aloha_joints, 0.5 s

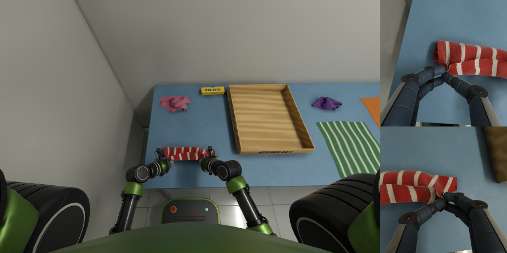R joints -21 -30 120 29 -56 88, 368 -101 81, 50 -8 -86, 2 -99 10, 0, tips 0 -6 142, 12 8 145, -12 8 144. L joints -5 -33 120 45 -59 74, 358 131 81, 50 -2 -87, 5 -100 5, 0, tips 0 4 142, 12 -6 144, -12 -6 144. Torso joints 721. Base. Head 0 60. Camera 97 0 910, 50 0 -87, 0 -100 0
[-0.094, -0.584, 2.096, 0.794, -1.034, 1.284, 0.00, 0.000, 0.004, 0.142, 0.012, -0.006, 0.144, -0.012, -0.006, 0.144, -0.363, -0.518, 2.088, 0.515, -0.982, 1.537, 0.00, 0.000, -0.006, 0.142, 0.012, 0.008, 0.145, -0.012, 0.008, 0.144, 0.721, 0.000, 0.000, 0.000, -0.001, 1.052]

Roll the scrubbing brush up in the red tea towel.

[-0.103, -0.615, 2.068, 0.838, -0.951, 1.196, 0.00, 0.000, -0.012, 0.132, 0.012, 0.009, 0.137, -0.012, 0.007, 0.137, -0.392, -0.553, 2.066, 0.516, -0.876, 1.502, 0.00, 0.000, 0.011, 0.133, 0.012, -0.007, 0.138, -0.012, -0.007, 0.138, 0.721, 0.000, 0.000, 0.000, -0.002, 1.051]
